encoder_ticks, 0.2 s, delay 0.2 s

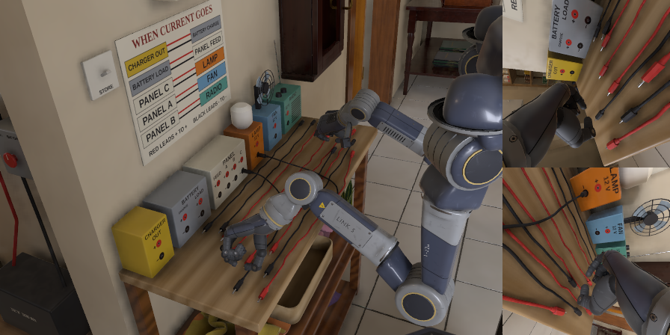R joints 14 8 -13 110 -24 -76 -15, 475 -315 45, 1 -55 -84, 100 2 0, 8, tips 17 30 106, 18 64 108, 7 44 74, -10 41 65, -21 39 59. L joints 35 10 -40 109 -24 -80 -8, 475 299 43, 0 54 -84, -100 1 0, 8, tips 18 -30 106, 18 -63 108, 6 -44 74, -10 -40 66, -21 -39 59. Torso joints 553. Base. Camera 61 919 757, 43 -74 -52, -88 -46 -7
2202,2134,1897,3294,1770,1183,1878,8,17,30,106,18,64,108,7,44,74,-10,41,65,-21,39,59,2442,2159,1588,3289,1769,1143,1956,8,18,-30,106,18,-63,108,6,-44,74,-10,-40,66,-21,-39,59,553,0,0,2048

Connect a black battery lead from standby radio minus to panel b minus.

2205,2126,1900,3285,1771,1200,1880,8,17,30,106,18,64,108,7,43,74,-10,40,66,-21,39,59,2447,2149,1590,3282,1766,1161,1954,8,19,-31,106,18,-63,107,6,-44,74,-10,-40,66,-21,-39,59,553,0,0,2048
